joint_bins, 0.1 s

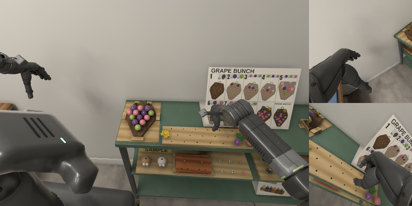R joints 124 82 -113 112 77 -59 30, 478 -395 118, 3 0 -100, 100 6 3, 23, tips 15 20 125, 15 73 125, 6 43 74, -10 40 66, -22 39 60. L joints -10 122 37 106 104 -66 36, 465 331 291, 0 0 -100, -100 0 0, 96, tips 15 12 123, 21 -106 124, 4 -106 125, -13 -107 122, -28 -104 102. Torso joints 239. Base. Camera -26 -205 714, 71 10 -70, 11 -99 -2

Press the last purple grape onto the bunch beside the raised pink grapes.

127 137 131 122 134 129 111 61 128 128 128 128 128 128 128 128 128 128 128 128 128 128 128 128 128 128 128 128 128 128 255 128 128 128 128 128 128 128 128 128 128 128 128 128 128 128 128 128 128 128
